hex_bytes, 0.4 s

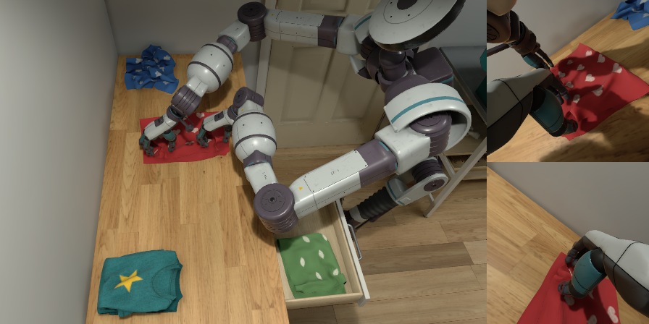R -256 1179 963, 0 100 1, -98 1 -20, 53, tips 21 21 153, 30 93 155, 6 94 154. L -47 1180 1021, 0 100 0, 99 0 14, 54, tips 22 -21 153, 30 -96 155, 6 -95 154. Base. Camera 2019, 4 79 61, 100 -5 0

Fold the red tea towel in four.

7FF7FF75380080080086E7FF7EB7F37FF81280080080C8007FF7FE7508008008008357FD8107FC8007E57FF7FF7E8801800800800
